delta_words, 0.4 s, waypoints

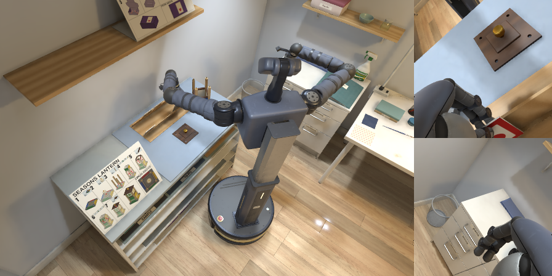R 576 1098 1473, 0 100 -1, 22 1 98, 26, tips 15 26 124, 24 67 125, 6 68 125, -10 40 66, -21 39 59. L -155 1319 1297, -19 97 16, -75 -25 62, 0, tips 15 -42 124, 24 -52 125, 7 -52 125, -10 -40 61, -21 -40 55. Base. Camera 1415, 3 79 61, 100 -4 0

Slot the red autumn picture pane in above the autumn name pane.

R close 1t500500500i500500500m500499500r500500499l500500500 L right 1 up 19 near 1t506462477i494520490m497522486r500499496l500499497 B500500500
